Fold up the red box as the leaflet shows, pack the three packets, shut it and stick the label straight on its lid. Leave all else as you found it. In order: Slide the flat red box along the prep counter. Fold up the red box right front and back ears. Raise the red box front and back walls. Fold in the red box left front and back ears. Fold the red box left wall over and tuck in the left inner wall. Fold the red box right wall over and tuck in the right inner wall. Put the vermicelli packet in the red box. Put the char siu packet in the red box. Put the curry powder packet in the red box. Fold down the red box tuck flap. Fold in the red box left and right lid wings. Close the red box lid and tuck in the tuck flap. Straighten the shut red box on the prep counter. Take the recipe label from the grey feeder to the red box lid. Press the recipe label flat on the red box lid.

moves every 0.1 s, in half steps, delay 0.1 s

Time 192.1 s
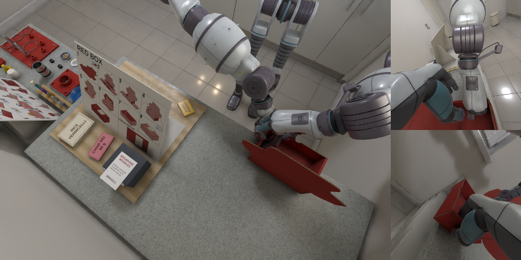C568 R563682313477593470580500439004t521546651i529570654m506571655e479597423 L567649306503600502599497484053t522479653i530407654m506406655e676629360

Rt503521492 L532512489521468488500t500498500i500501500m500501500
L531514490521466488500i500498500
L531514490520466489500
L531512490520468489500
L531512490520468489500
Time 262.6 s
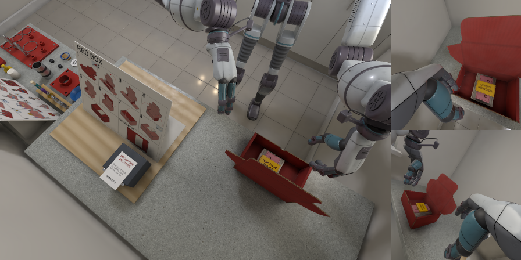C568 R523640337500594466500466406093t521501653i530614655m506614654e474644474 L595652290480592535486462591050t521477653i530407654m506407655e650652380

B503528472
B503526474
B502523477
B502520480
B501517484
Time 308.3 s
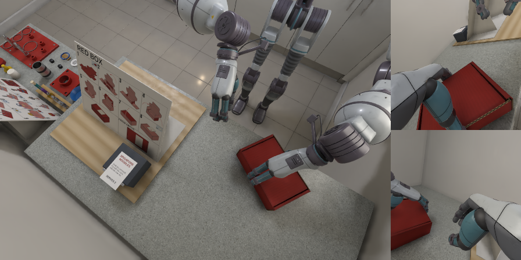C568 R526648328512593466454475415034t522531653i530586655m506586655e474620469 L568677282499600499594501533119t522524645i529359647m506363650e680645358

L495504494501542498500t495493502i502511505m501504501
L496504492501542498500
L496504492501542498500
L495504494502542497500
L495506494500538497500
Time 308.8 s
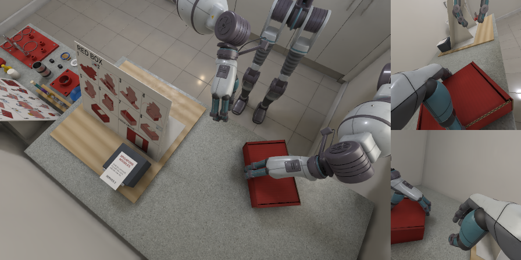C568 R526648328512593466454475415034t522531653i530586655m506586655e474620469 L567677281499600500600501498119t521524645i530358647m506362650e675638351

L496506495500532497500
L498504496500524497500t501496502i501508503m500502500
L500504497500514497500t500499500i500501500m500501500
Lt499500500i500499500m500499500
L500504500t498500499i500499499m500499499
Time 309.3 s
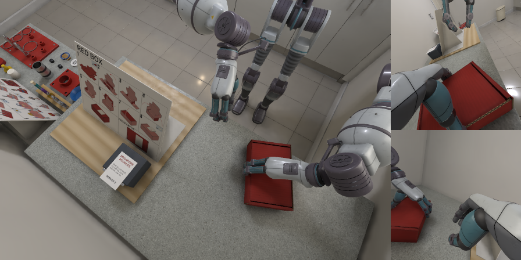C568 R526648328512593466454475415034t522531653i530586655m506586655e474620469 L566677280499600499598501482119t523525645i529356646m506362650e671635348

Lt498501499i501500500m500499499
Lt500501499i501500500m500499499
Lt500504498i501497498m500496497
Lt497509495i500494494m500490493
L500502500500502500500t496512490i500490490m500488491
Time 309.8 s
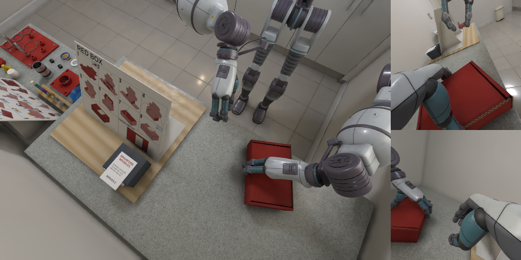C568 R526648328512593466454475415034t522531653i530586655m506586655e474620469 L566677280500600499598500481119t522531642i530353643m506357646e671635348

L500500500t499511490i500491491m500487490
Lt501508491i500493493m500490491
Lt502504495
Lt501502498
Lt501499500
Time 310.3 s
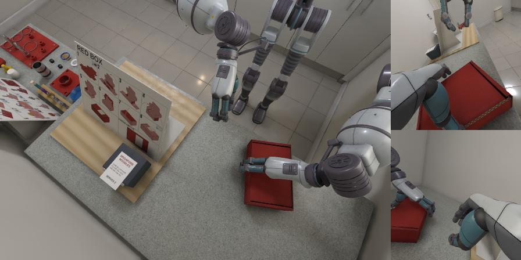C568 R526648328512593466454475415034t522531653i530586655m506586655e474620469 L566677280500600499598500480119t521543631i530342632m506342634e671635348

Lt501499501
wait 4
L500502500
hold
L500502500
hold
hold
R483496517501494506500t500504500i500496500m500496500 L500484500
R463488535499488512500t500506500i500493500m500493500 L500464500
R444480551499482519500t500506500 L500440500
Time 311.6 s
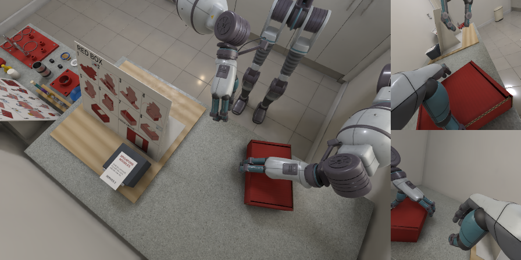C568 R524648330510594467457474414031t522532653i530584655m506584655e472617474 L566675280500600499598500480119t522542631i530342632m506342634e671634347

R433478563499478522500t500505500i500494500m500494500e457430582 L499430502t500498501i500502502m500502502
R428476567499476522500t500504500i500494500m500495500e457418592 L487416494503500510500t500495505i500505505m500505505
R430478565499476522500t500504500e464418592 L474410484505500518500t500492509i500508508m500508508
R439482555501478520500t500503499i500497499m500498499 L468422480506500523500t500489509i500510509m500510509
R453488543500482514500t500510497i500493497m500496498 L471448482505500521500t500489508i500511509m500511509
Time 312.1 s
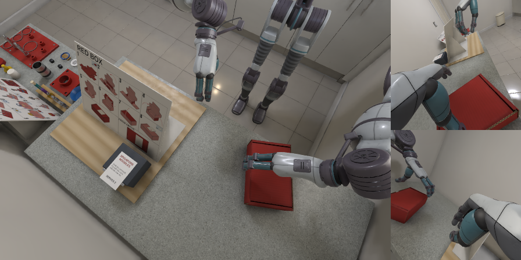C568 R506642346498594466481466408014t522540653i530574655m506575655e462598496 L562654278491600501598509480119t522536638i530348639m506348640e668628343

R474492523500490507500t499501500i500501500m500499500 L482472487504498512500t500491505i500512508m500511508
Ri500502501 L492488494501498506500i500512507m500511507
Lt500497502i500511507m500511507
Lt500498501i500511506m500511505
Lt500496502i500511504m500511503
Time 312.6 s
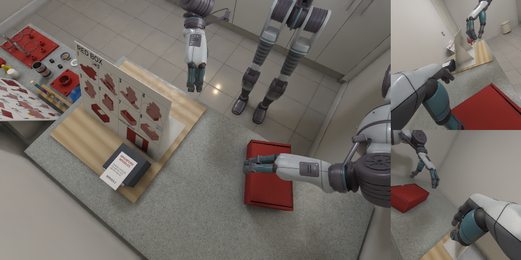C568 R501641350496594466488466407011t521542653i530574655m506574655e461595500 L559649276483598503597517481119t522524646i530365651m506365653e667628343

Lt500494503i500511502m499511501
R497500500 Lt500491505i500509501m499511500
L500502500t500490505i500509500m500511500
Lt500489504i500509500m500511500
R500500500 Lt500490502i500510500m500510500
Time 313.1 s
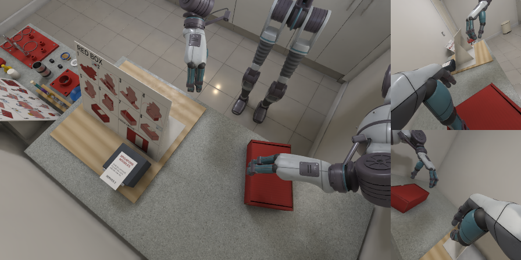C568 R501640350496594466488466407012t521542653i530574655m506574655e461594500 L559649276483598503597517481110t521513652i530383655m506383654e667628343

Lt500492501i500510500m500510500
Lt500492500i500511500m500511500
Lt500491500i500511500m500511500 B501500499
Lt500490500i500511500m500511500 B505500491
Lt500490500i500511500m500511500 B513501479
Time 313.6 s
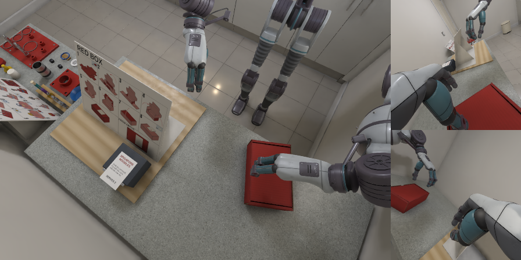C568 R501640351496594466488466407012t521542653i530574655m506574655e461594501 L558649276483598503597517481078t522498653i530400655m506400654e666628342

Lt500489500i500511500m500511500 B523503465
Lt500489500i500505500m500505500 B531503453
Lt500489500i500505500m500505500 B538503442
Lt500489500i500503500 B543503434
Lt500489500i500503500 B547504427
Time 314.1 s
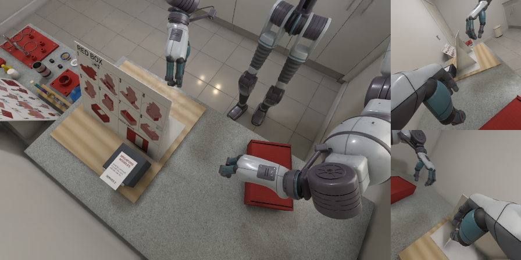C568 R478640358490594467473466410012t521542653i530574655m506574655e463594514 L523649275483598505592518466049t522482653i530412655m506413654e636628321

Lt500498500 B549504423
Lt500490498i500508498m500504499 B551503421
Lt500498500i501500500m500500501 B550503423
Lt500496500i500498500m500499500 B548503426
Lt500494500i500501500m500501500 B544503431
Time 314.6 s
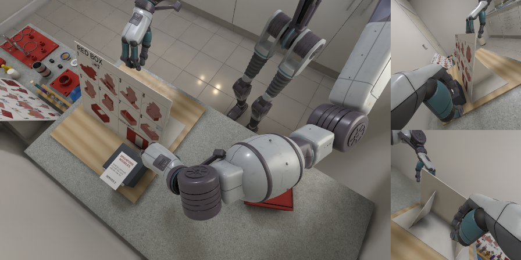C568 R442640379482594471450466421012t521542653i530574655m506574655e471594533 L462649287486599510579517442035t522472653i530417654m506415655e583628300

Lt500501500i500499500m500499500 B539503439
Lt499500500i500498500 B533503449
Lt500501500i500498500 B525503460
Li500499500 B517502473
B508501487
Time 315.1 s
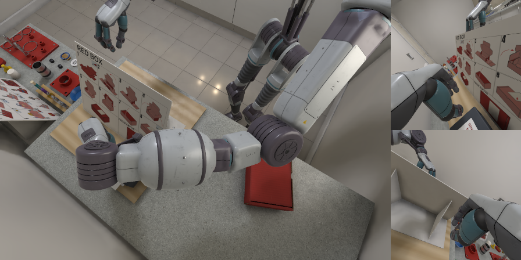C568 R421641399477594475435466432012t521542653i530574655m506574655e478594544 L423650305488599512567517427036t521470653i530414654m506414655e548628295

hold
hold
hold
hold
hold
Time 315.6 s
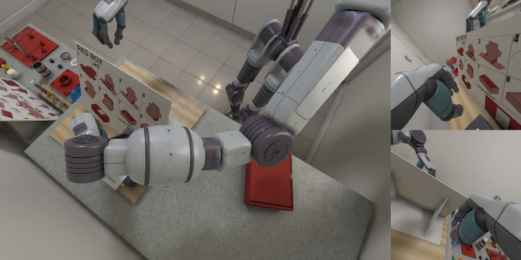C568 R420640401476594475435465433012t521542653i530574655m506574655e479594544 L421649306488598512566517427035t522470653i530414654m506414655e548628295

hold
hold
hold
hold
hold
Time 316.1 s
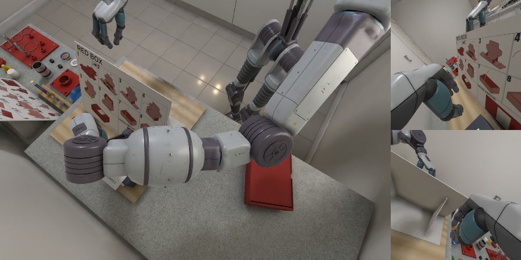C568 R420640401476594475434466433012t521542653i530574655m506574655e479594544 L421649306488598512566517427035t522470653i530414654m506414655e548628295

L508486481507498507500
L520476461514496515500
L534472441519494521500
L543476432523492526500
L544474423526490528500
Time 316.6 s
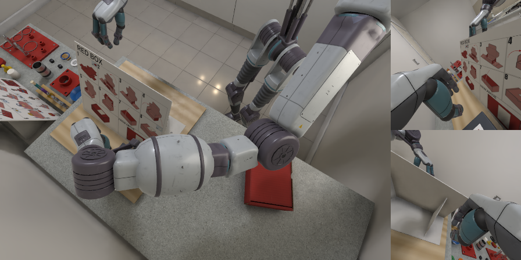C568 R420640401476594475434466433012t521542653i530574655m506574655e479594544 L425644298476595522565532431035t522470653i530414654m506414655e557633292

L541478424528490530500
L540484423528492530500
L538496422528492527500
L534512417528492527500
L529528413528492527500
